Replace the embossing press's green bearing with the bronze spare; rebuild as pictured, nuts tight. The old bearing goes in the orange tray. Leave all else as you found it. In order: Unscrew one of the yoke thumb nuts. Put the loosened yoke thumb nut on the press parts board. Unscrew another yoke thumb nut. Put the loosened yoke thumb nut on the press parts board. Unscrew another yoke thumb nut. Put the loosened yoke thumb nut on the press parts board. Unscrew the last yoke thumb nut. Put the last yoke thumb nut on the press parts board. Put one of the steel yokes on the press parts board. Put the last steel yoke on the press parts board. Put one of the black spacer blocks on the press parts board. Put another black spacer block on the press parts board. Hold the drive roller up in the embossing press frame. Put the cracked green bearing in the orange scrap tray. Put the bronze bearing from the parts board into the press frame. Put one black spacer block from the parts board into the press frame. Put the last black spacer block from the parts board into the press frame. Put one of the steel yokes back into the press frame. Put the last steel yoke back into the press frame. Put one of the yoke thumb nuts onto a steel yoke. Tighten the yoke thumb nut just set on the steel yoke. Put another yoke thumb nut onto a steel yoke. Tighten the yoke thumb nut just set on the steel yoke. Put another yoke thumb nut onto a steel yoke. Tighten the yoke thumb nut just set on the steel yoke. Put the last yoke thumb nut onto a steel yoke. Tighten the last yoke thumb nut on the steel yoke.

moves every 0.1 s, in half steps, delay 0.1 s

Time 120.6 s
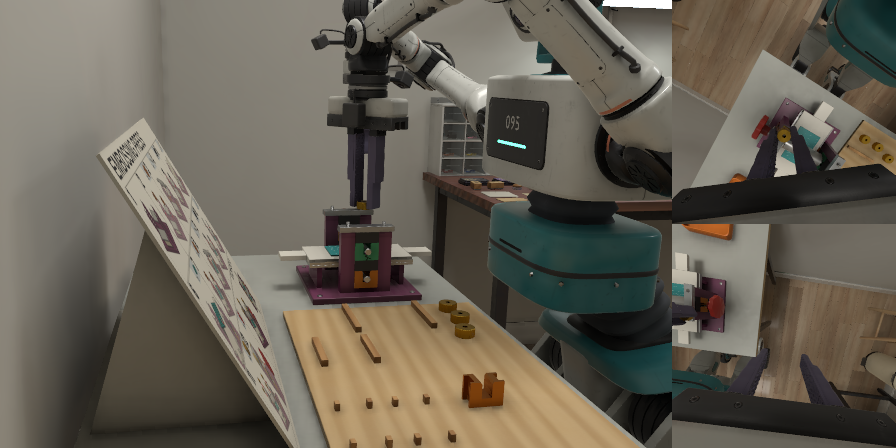C512 R512534584500600500480500598060e551492643 L513550526500600501584500446023e549462463

L498500499497432501508
hold
L498500499500498500500
L498500499500500500500
hold
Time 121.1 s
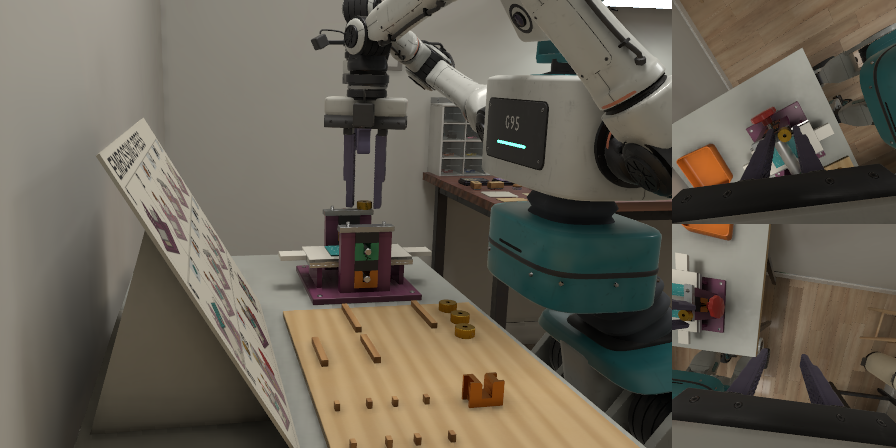C512 R512534584500600500480500598060e551492643 L512550526500600500599500485031e553459467

hold
hold
L502500501500550500500
L502500501500600500500
L498502499500616500500
L498500499500618500500e472526476
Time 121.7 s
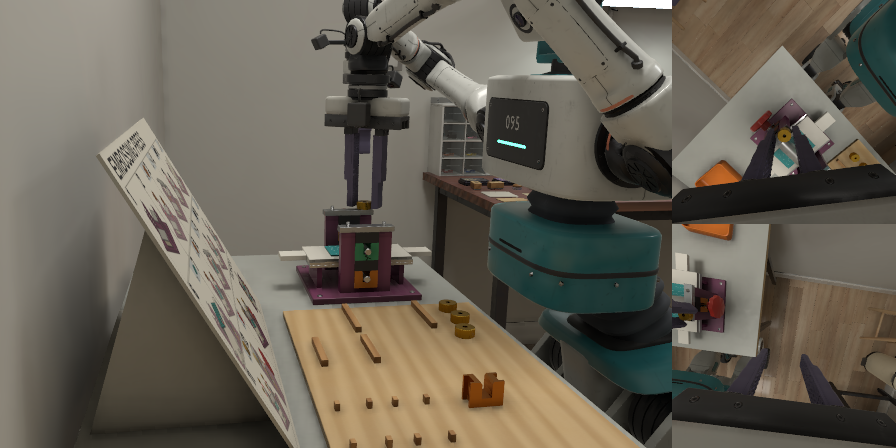C512 R512534584500600500480500598060e551492643 L513550526500600500586500449031e550461464

L500500500500618500500
L500500500500616500500
L500500500500616500500
L500500500500616500500
L500500500500616500500
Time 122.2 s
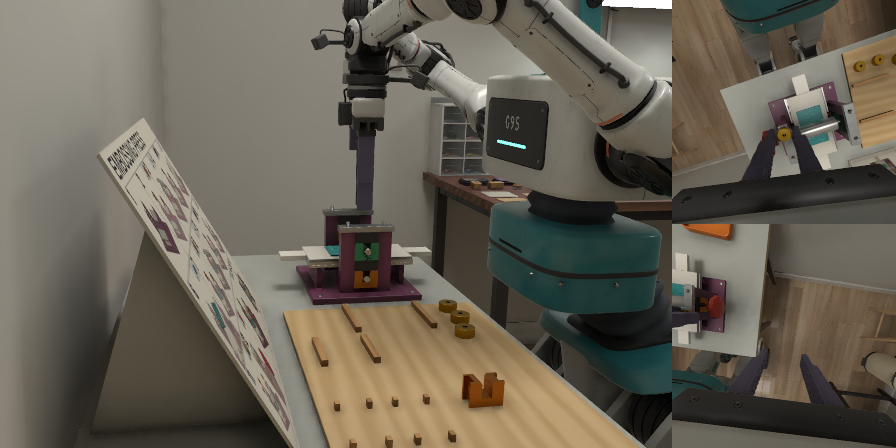C512 R512534584500600500480500598060e551492643 L512550526500600500491500400031e542470458

L500502500500618500500
L500500500500618500500e482528490
L500500500500616500500
L500500500500616500500
L500502500500616500500
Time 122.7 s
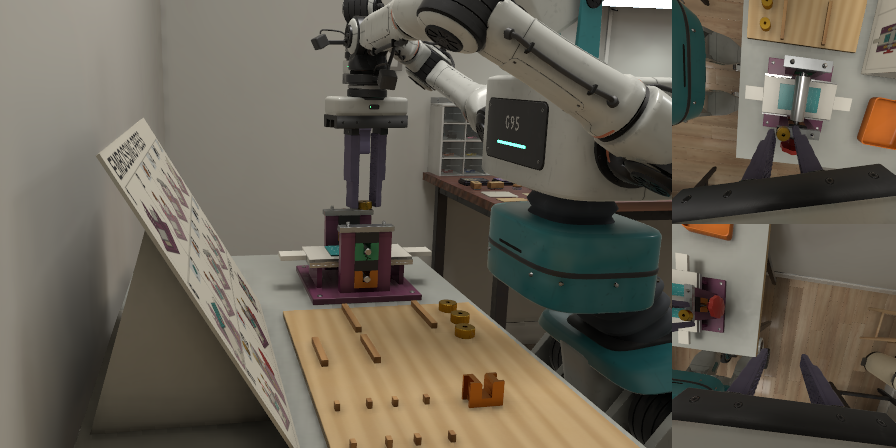C512 R512534584500600500480500598060e551492643 L512550526500600500406500465031e536479455

L500500500500616500500e487526496
L500500500500618500500
L500500500500618500500
L502502501498616499500
L502500501498616499500e493518502
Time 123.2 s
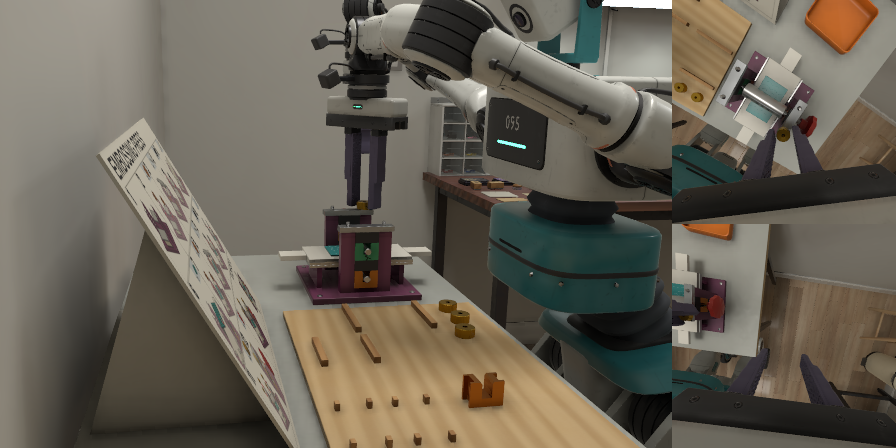C512 R512534584500600500480500598060e551492643 L512550526500600500428500569031e532487453

L500500500500618500500
L500500500500618500500
L500500500500616500500
L500500500500616500500
L500502500500610500469
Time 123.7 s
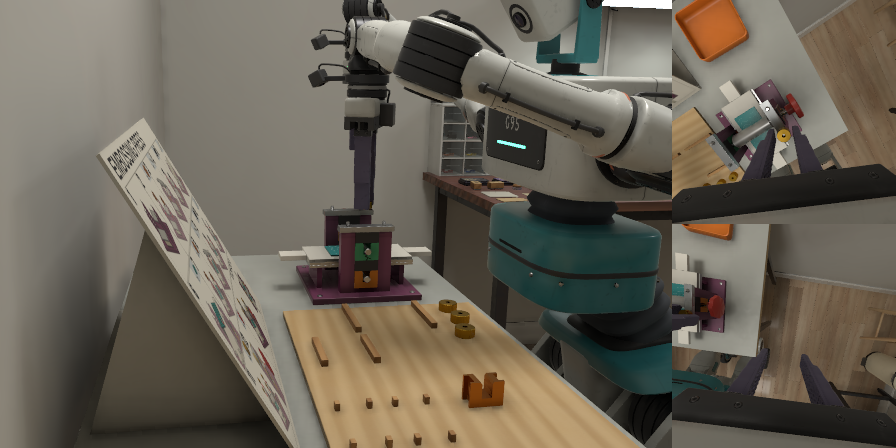C512 R512534584500600500480500598060e551492643 L512550526500600500531500595031e529493453

L500500500499568502500
L500500500
L500500500500502500500
L500500500500492500500
L500500500500450500500
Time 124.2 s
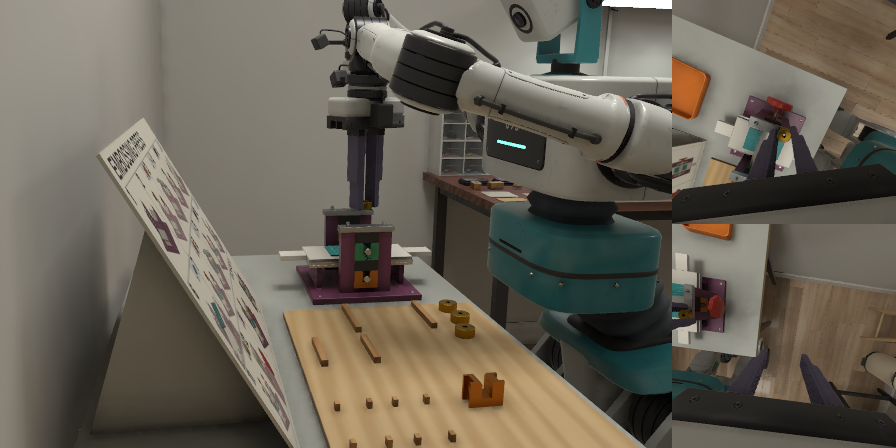C512 R512534584500600500480500598060e551492643 L512550526500600500575500566023e528496453

L500500500500406500500e506478500
L500500500500386500500
L500500500500382500500
L500500500500382500500
L500500500500384500500
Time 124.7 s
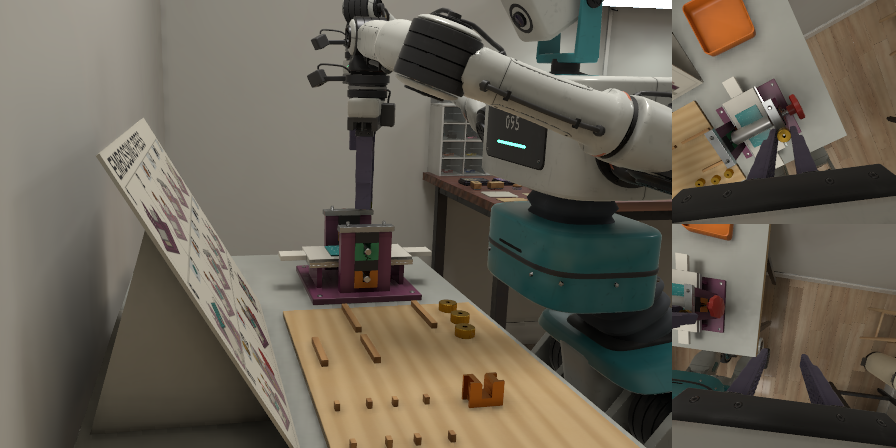C512 R512534584500600500480500598060e551492643 L512550526500600500502500600023e530491453

L499500502500384500500e512472502
L499500502500382500500
L499500502500382500500
L499500502500384500500
L499500502500384500500
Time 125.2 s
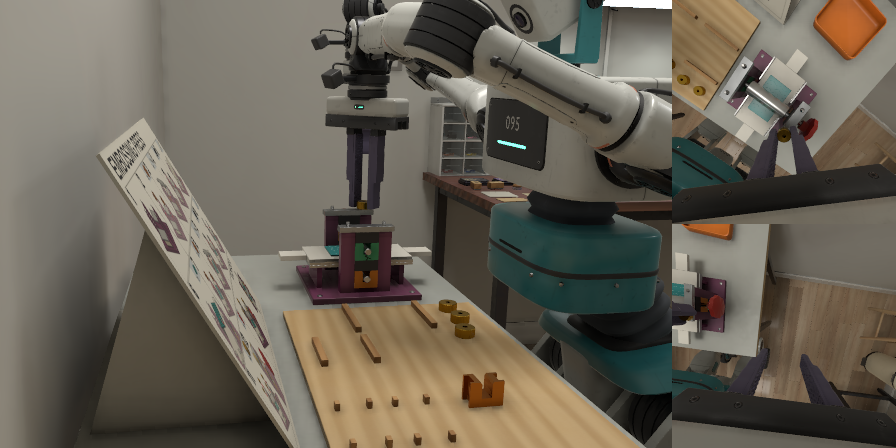C512 R512534584500600500480500598060e551492643 L512550525500600500411500545023e533485453

L499500504500382500500e516468508
L499500504500382500500
L499500504500384500500
L497500503502384501500
L497500503501382503500e523464512
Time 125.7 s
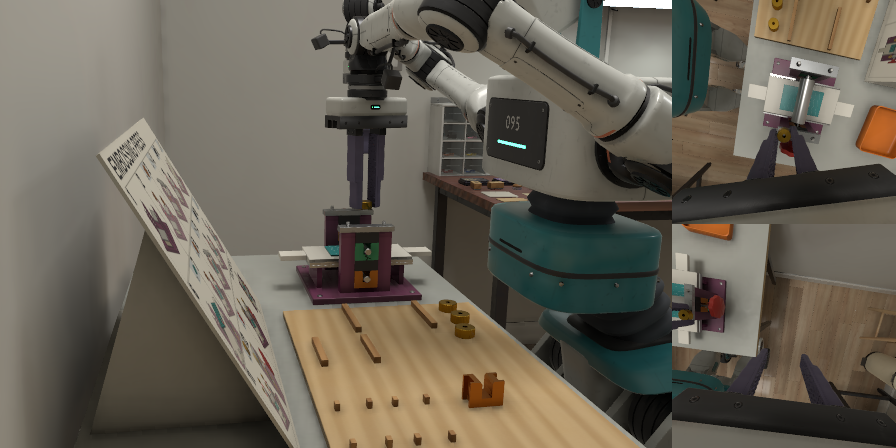C512 R512534584500600500480500598060e551492643 L513550525501600499421500439023e537477455

L497500503499382502500
L497500501499382502500
L497500501499384502500
L497500501499384502500
L497500501499382502500e533466528
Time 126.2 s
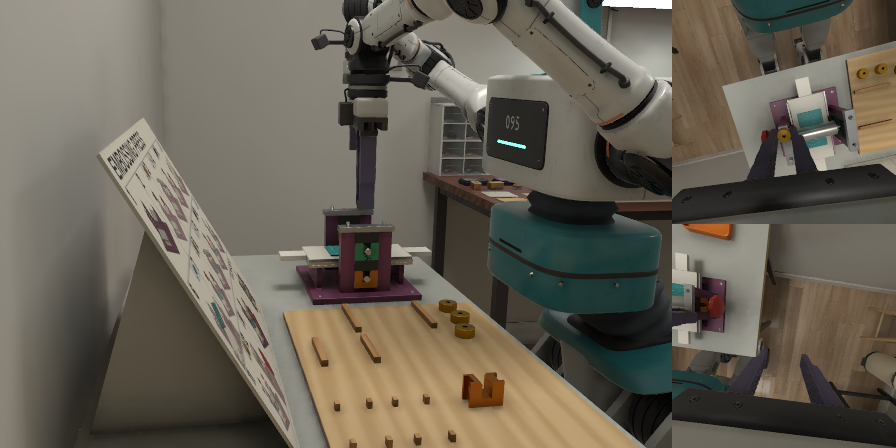C512 R512534584500600500480500598060e551492643 L513550526501600500521500402023e543468459

L497500501500382500500
L498500499500384500500
L498500499498392499510
L498500499497432501508
hold
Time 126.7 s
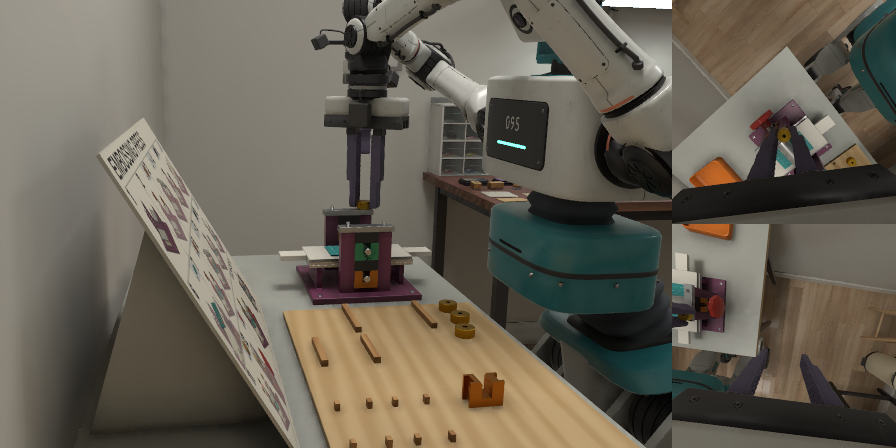C512 R512534584500600500480500598060e551492643 L513550526501600501597500475023e552460466

L498500499500498500500
hold
L500500500
hold
hold
L500500500500550500500
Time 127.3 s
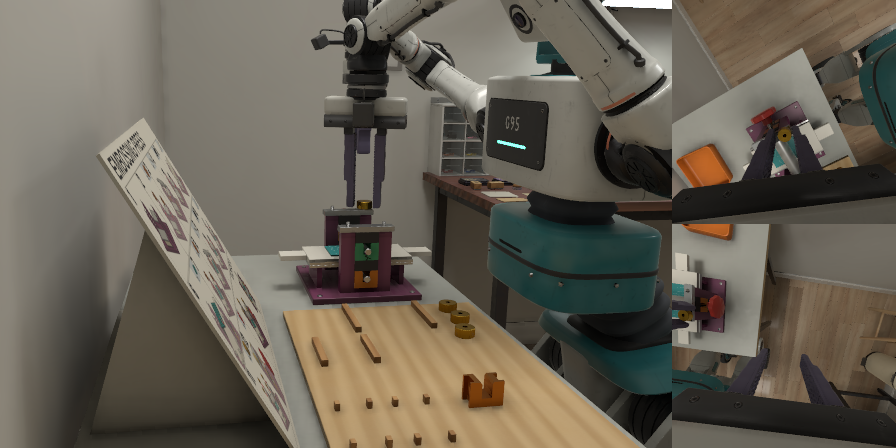C512 R512534584500600500480500598060e551492643 L512550526500600500599500485031e552460466

L500500500500600500500
L500500500500616500500
L500500500500616500500e474524476
L500500500500616500500
L500500500500618500500
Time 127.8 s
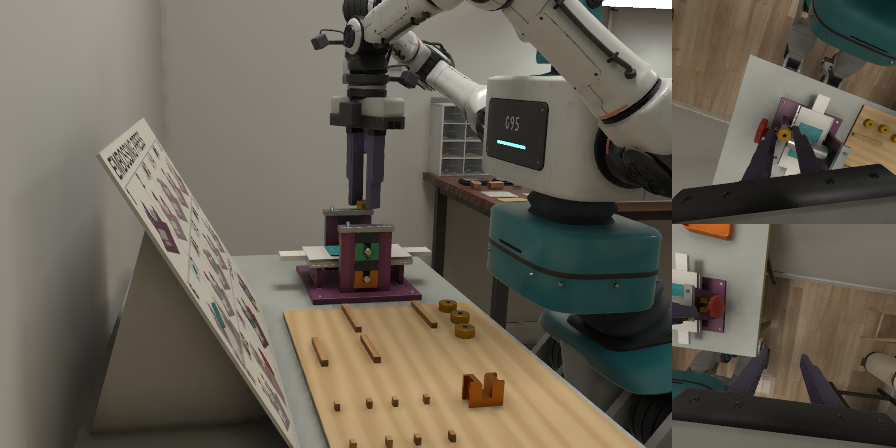C512 R512534584500600500480500598060e551492643 L512550526500600500556500417031e546465461

L500500500500618500500
L500500500500616500500
L500500500502616501500
L500502500502616501500e481528487
L500502500500616500500
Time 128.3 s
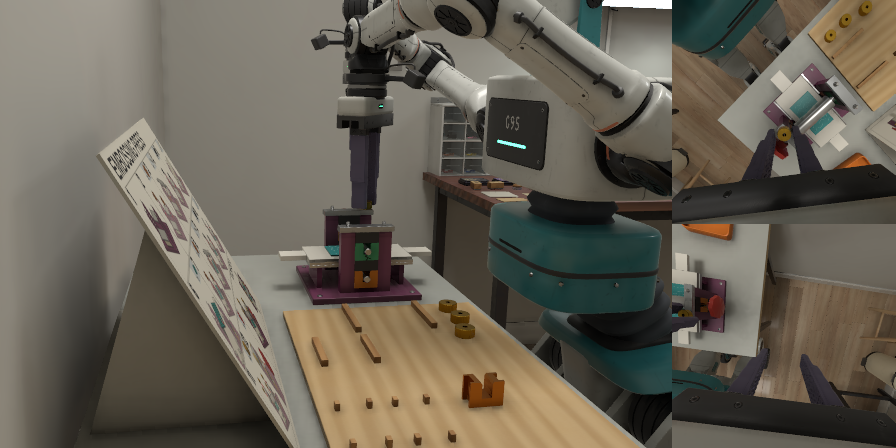C512 R512534584500600500480500598060e551492643 L512550526500600500449500414031e539474456

L500500500500618500500
L500500500500618500500
L500500500500616500500
L500500500500616500500e488524498
L500500500500616500500
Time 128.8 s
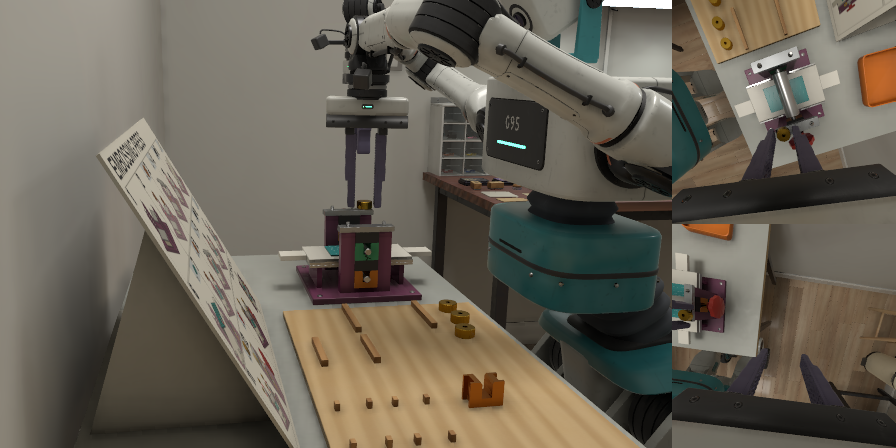C512 R512534584500600500480500598060e551492643 L512550526500600500400500509031e534483454

L500500500500618500500
L500502500500618500500
L500500500500616500500
L502500501500616500500
L500500500499618502500e494514504
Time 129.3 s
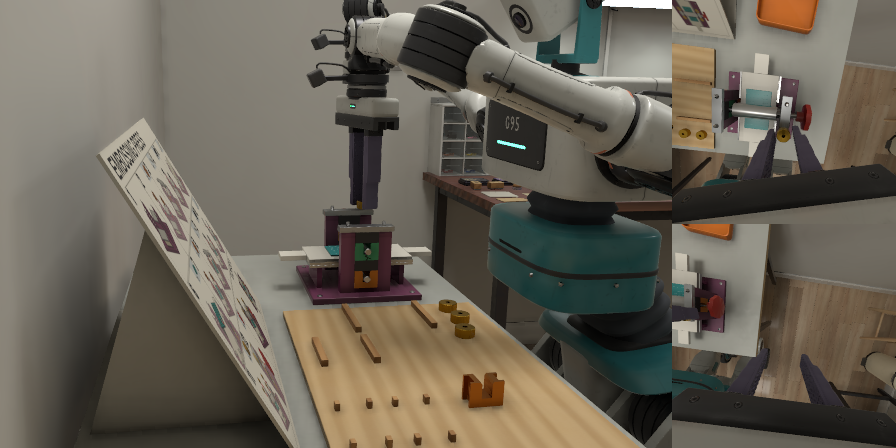C512 R512534584500600500480500598060e551492643 L512550526500600501465500594031e531490453

L500502500499618502500
L500500500500616500500
L500500500498608499469
L500500500500568500500
hold
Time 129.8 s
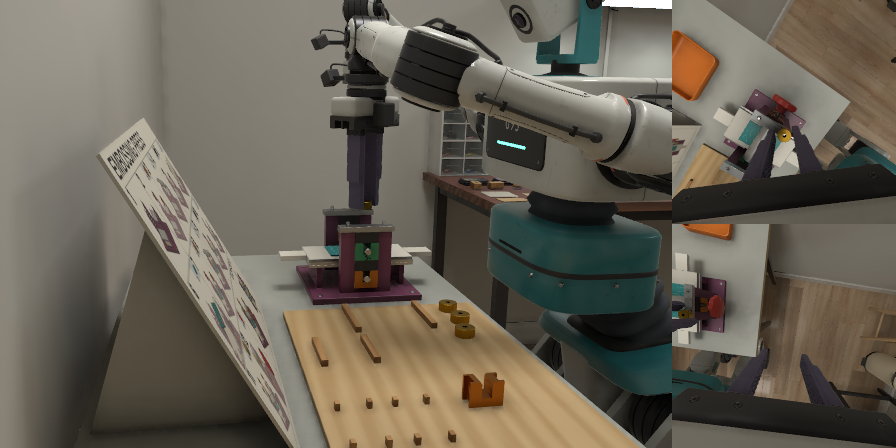C512 R512534584500600500480500598060e551492643 L512550526500600500568500574031e529495453

L500500500
L500500500500492500500
L500500500500450500500
L500500500498404499500
L500500500498386499500
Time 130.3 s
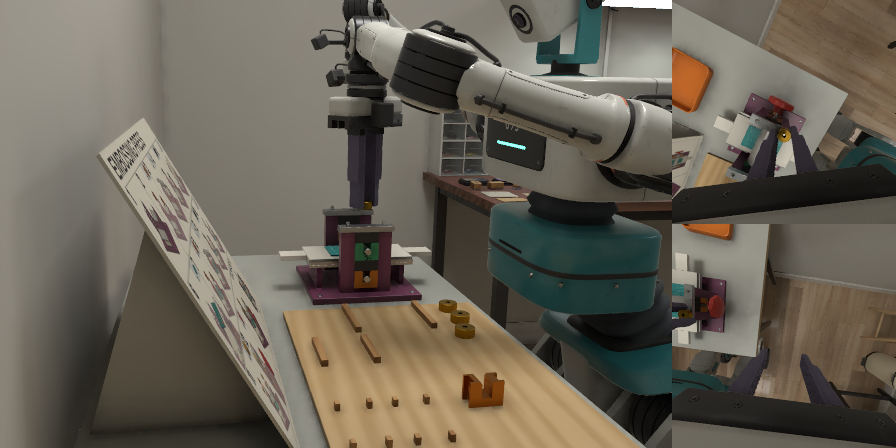C512 R512534584500600500480500598060e551492643 L512550526500600501563499578023e529495453

L500500500500384500500e509472499
L500500500500384500500
L500500500500384500500
L501500503500382500500
L501500503500382500500
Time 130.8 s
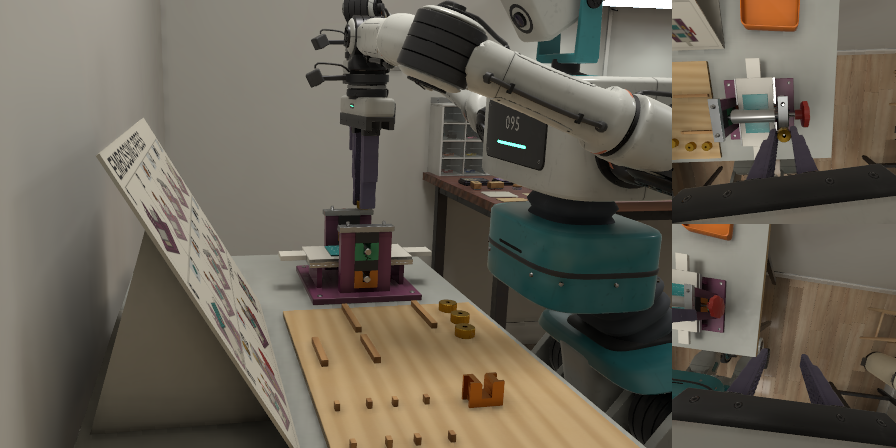C512 R512534584500600500480500598060e551492643 L512550526500600500459500591023e531489453

L499500502500384500500
L499500502500384500500e515468507
L499500502500382500500
L499500504500382500500
L499500504500382500500
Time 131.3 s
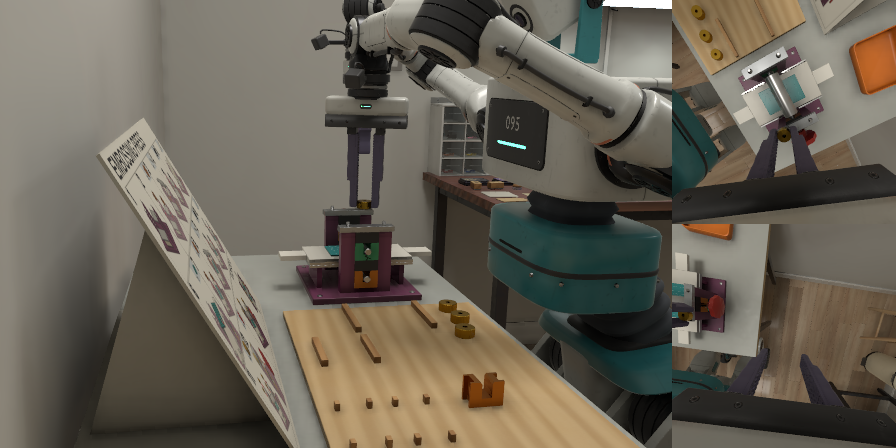C512 R512534584500600500480500598060e551492643 L513550525500600500400500502023e534482453

L499500504500382500500
L497500503500384500500e520466511
L497500503500384500500
L497500503500382500500
L497500503499382502500
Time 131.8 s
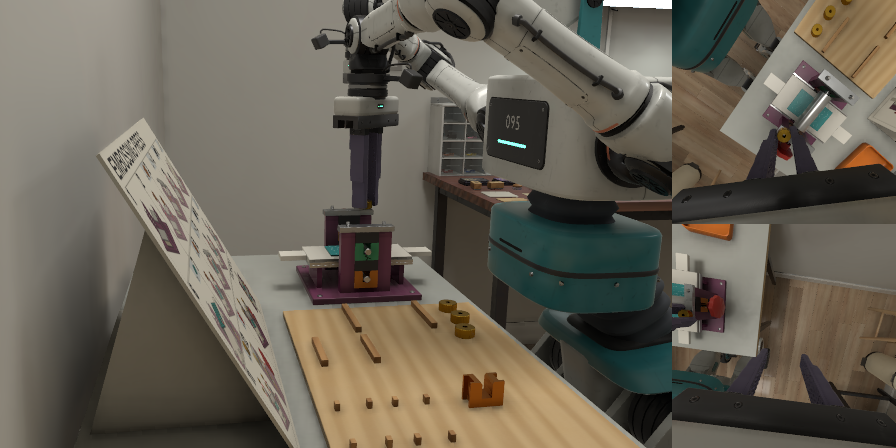C512 R512534584500600500480500598060e551492643 L513550526501600500455500411023e539473456

L497500501499382502500
L497500501499384502500e531466521
L496500501499384502500
L496500501499382502500
L498500499499382502500
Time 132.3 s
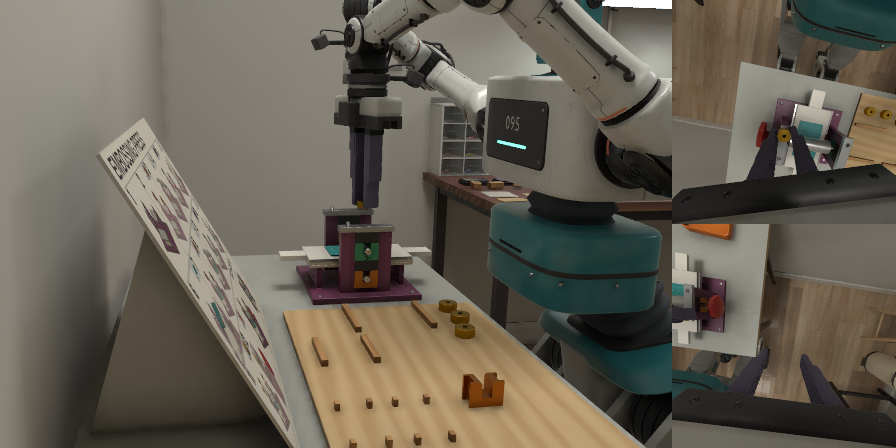C512 R512534584500600500480500598060e551492643 L513550526501600500561500421023e546465461

L498500499497392501510
L498500499498434499507
L498500499500476500500
hold
hold
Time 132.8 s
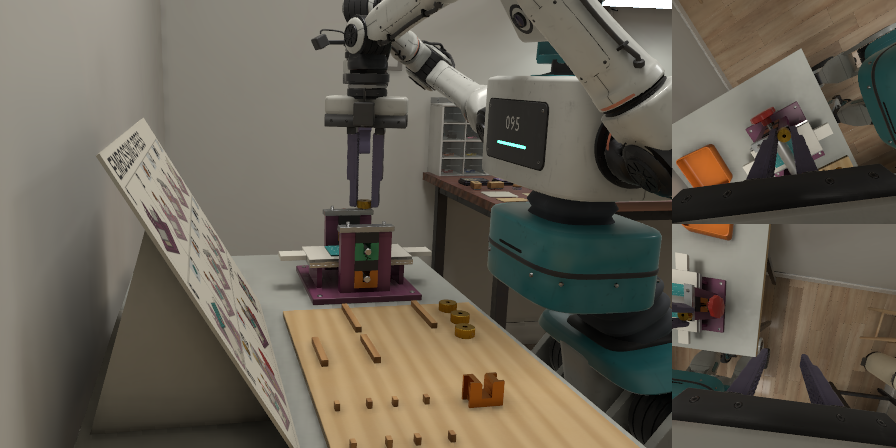C512 R512534584500600500480500598060e551492643 L512550526500600500599500485030e552460466

hold
hold
hold
hold
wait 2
L500500500500548500500
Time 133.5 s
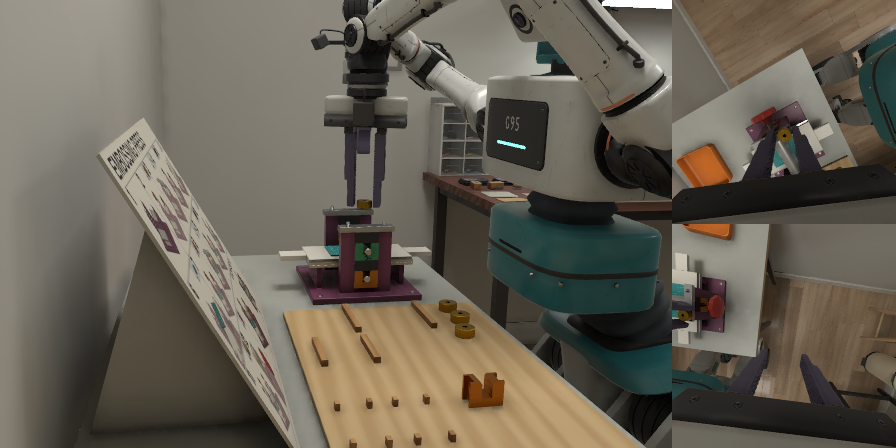C512 R512534584500600500480500598060e551492643 L512550526500600500599500485030e552460466

L500500500500598500500
L498500499500612500500
L500500500500612500500e475524479
L500500500500612500500
L500500500500614500500
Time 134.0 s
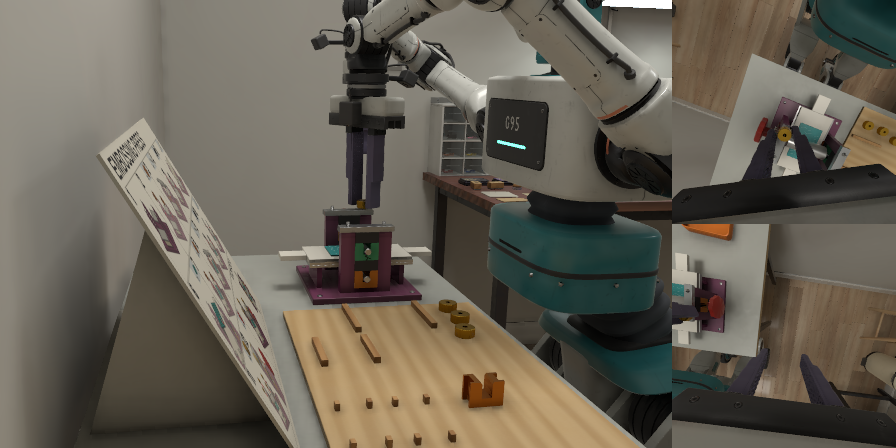C512 R512534584500600500480500598060e551492643 L512550526500600500558500419030e546465461

L500500500500614500500
L500500500502612501500
L500502500500612500500
L500502500500612500500e482526490
L500500500500612500500
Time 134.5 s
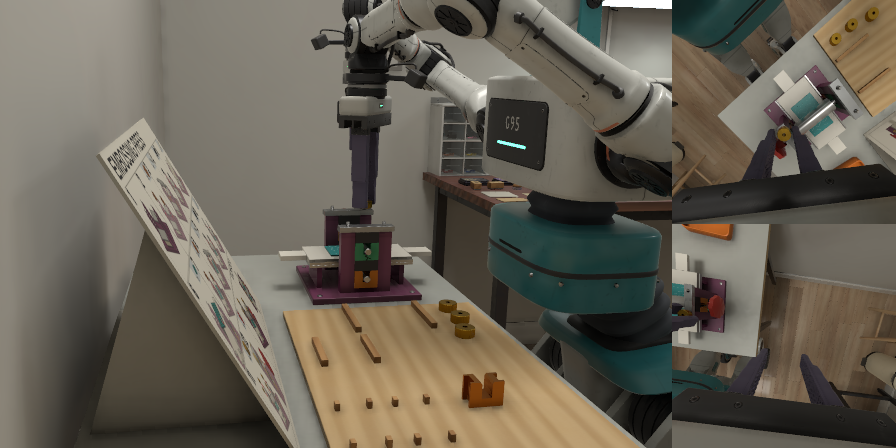C512 R512534584500600500480500598060e551492643 L512550526500600500455500411030e539474456

L500500500500614500500
L500500500500614500500
L500500500500612500500
L500500500500612500500
L500500500500612500500e489522496
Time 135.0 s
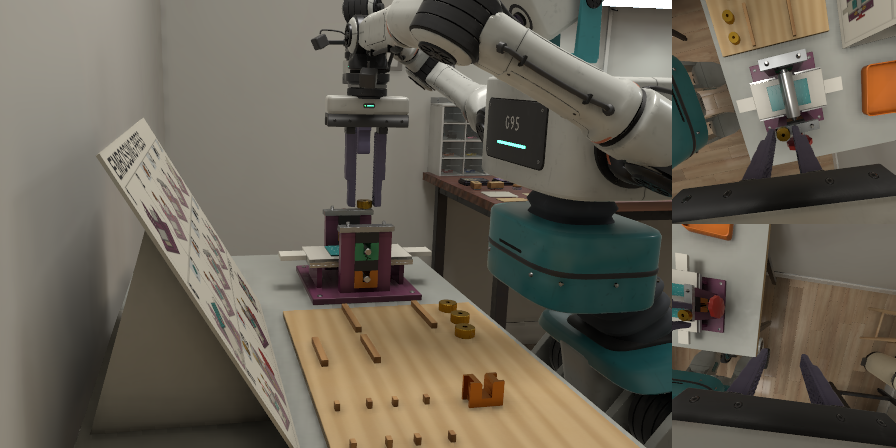C512 R512534584500600500480500598060e551492643 L512550526500600500400500498030e534482454

L500500500500614500500
L500502500500614500500
L500502500500612500500
L500500500500604500469
L500500500498564499500
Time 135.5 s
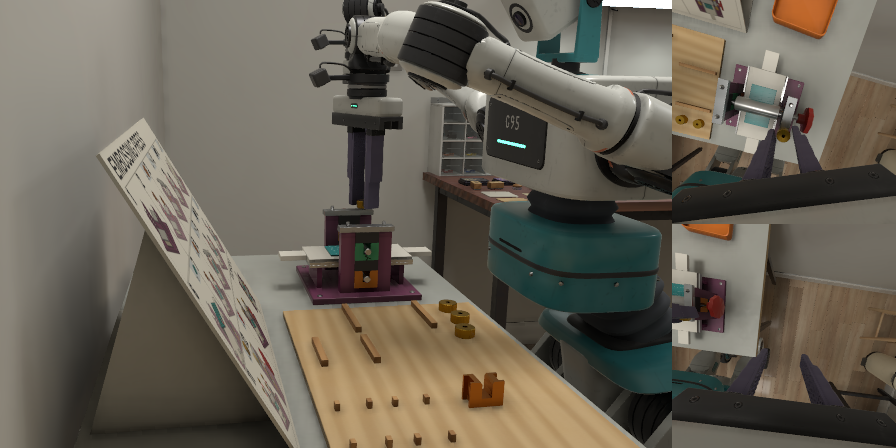C512 R512534584500600500480500598060e551492643 L512550526500600501452499588030e531489453

L502500501498522499500
L500500500
hold
hold
L499500502500492500500
